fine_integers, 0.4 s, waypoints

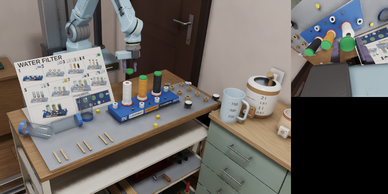R 577 42 1038, 20 -5 -98, -23 -97 0, 36. Base. Camera 1547 -616 1584, -69 52 -51, 58 81 5
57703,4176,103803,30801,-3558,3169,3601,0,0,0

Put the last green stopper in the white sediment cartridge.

57515,3297,100440,30677,-3944,3202,2635,-2,3,0
